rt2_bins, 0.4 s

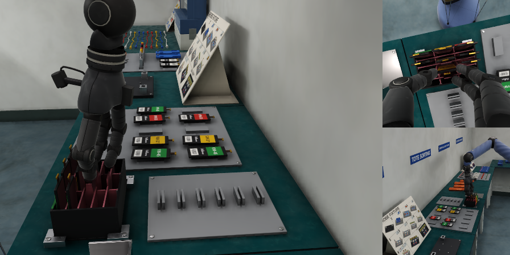R 536 -389 99, -16 7 -98, 43 90 -1, 36, tips 0 -30 176, 15 32 178, -15 24 177. Camera 535 -1006 416, 25 89 -39, 96 -27 0

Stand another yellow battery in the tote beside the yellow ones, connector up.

0 127 129 123 128 124 128 219 128 128 128 128 128 128 128 128 128
